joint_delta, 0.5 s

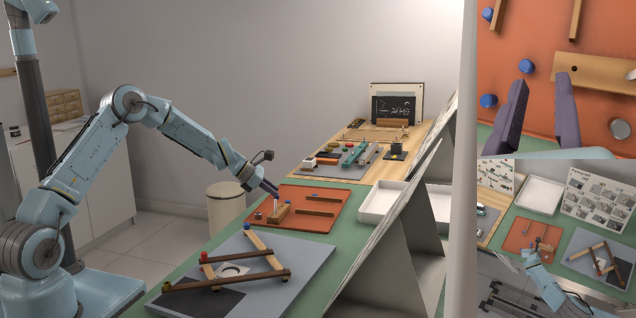R joints -87 48 -24 87 132 -29 109, 372 608 65, 71 28 -65, 36 -93 -1, 27. Torso joints 416. Base. Camera 883 -579 559, -44 85 -28, 89 44 -7

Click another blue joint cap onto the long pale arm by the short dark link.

R510536515442507486491500 B500500500
